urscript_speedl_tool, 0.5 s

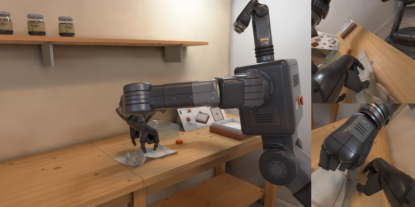R -89 409 1155, 0 100 0, -84 0 -54, 21, tips 15 22 124, 15 72 125, 7 44 74, -10 40 66, -22 39 60. L -36 412 1065, 0 100 1, -85 0 -53, 22, tips 15 -21 124, 15 -73 125, 6 -43 74, -10 -40 66, -21 -39 60. Base. Camera 1156, 0 18 98, 100 2 0

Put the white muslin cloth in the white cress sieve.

speedl(in_tool([0.006, -0.001, 0.057, -0.01, 0.00, -0.25]), a=5) # right
rq_move(198) # right
set_thumb([0.000, 0.000, 0.000]) # right
set_index([0.000, 0.000, 0.000]) # right
set_middle([0.000, 0.000, 0.000]) # right
set_ring([0.000, 0.000, 0.000]) # right
set_little([0.000, 0.000, 0.000]) # right
speedl(in_tool([0.000, -0.005, 0.056, 0.01, -0.08, -0.11]), a=5) # left
rq_move(198) # left
set_thumb([0.000, 0.000, 0.000]) # left
set_index([0.000, 0.000, 0.000]) # left
set_middle([0.000, 0.000, 0.000]) # left
set_ring([0.000, 0.000, 0.000]) # left
set_little([0.000, 0.000, 0.000]) # left
set_base([0.000, 0.000, 0.000])
